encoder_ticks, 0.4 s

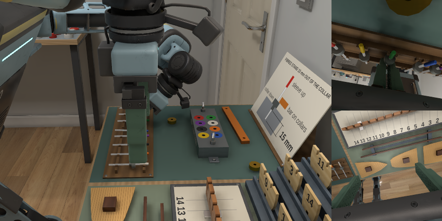R joints 5 132 36 109 127 -82 38, 445 -319 1085, 0 0 -100, 0 -100 0, 110. L joints 117 28 -104 90 128 -96 60, 391 132 864, -71 -2 -71, 3 -100 0, 5. Torso joints 382. Base. Camera 472 -709 1303, 2 90 -44, 100 -2 0
2100,3549,2454,3283,3494,1112,2478,110,3376,2370,859,3075,3503,952,2736,5,382,0,0,2048

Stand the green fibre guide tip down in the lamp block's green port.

2101,3549,2454,3284,3494,1112,2478,110,3390,2370,865,3081,3507,942,2742,0,382,0,0,2048
